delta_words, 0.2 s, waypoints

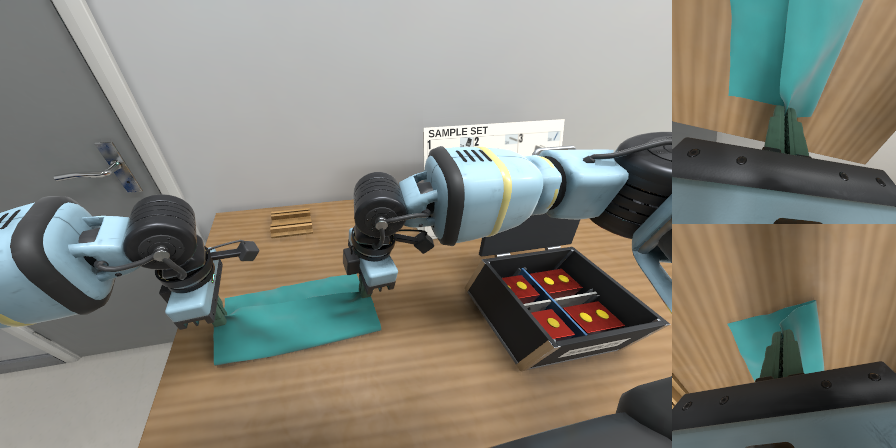R 58 408 273, -1 100 0, 24 0 -97, 2. L -210 407 215, 1 100 -1, 24 -1 -97, 2. Base. Head -11 41. Camera 483, 0 66 76, 100 0 0

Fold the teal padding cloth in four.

R left 10 down 13 away 34 tipaway 0 close 2 L left 9 down 13 away 32 tipaway 0 close 2 B500500500 E501500
